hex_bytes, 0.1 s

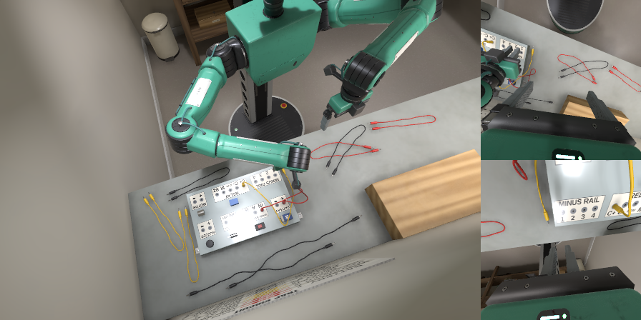R 68 884 369, -21 90 38, -92 -5 -40, 18. L 255 687 422, 0 100 0, 89 0 46, 110. Base. Camera 1033, -9 92 39, 100 10 0

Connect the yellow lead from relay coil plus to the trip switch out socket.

8717928897CB7BE835D707FE804801800800800000800800800
